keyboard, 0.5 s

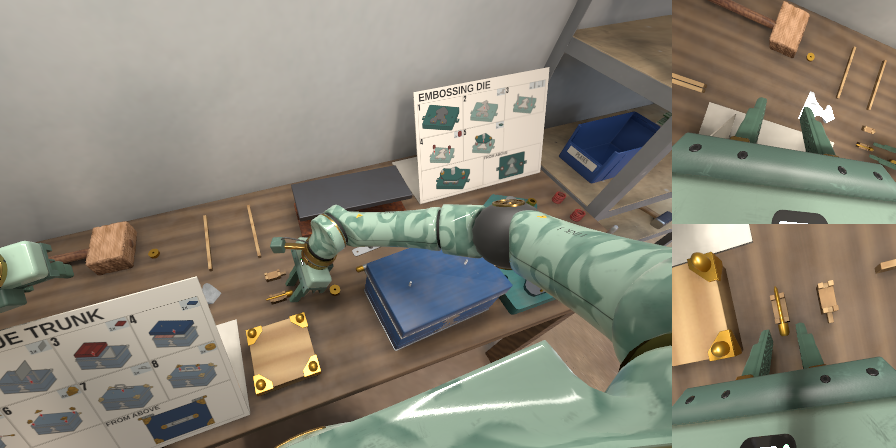R -97 655 331, -45 88 -15, -31 0 95, 31. L -445 430 236, -21 87 44, 90 0 44, 44. Base. Camera 1502, 0 78 62, 100 0 0

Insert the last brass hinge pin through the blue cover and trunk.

R> f7
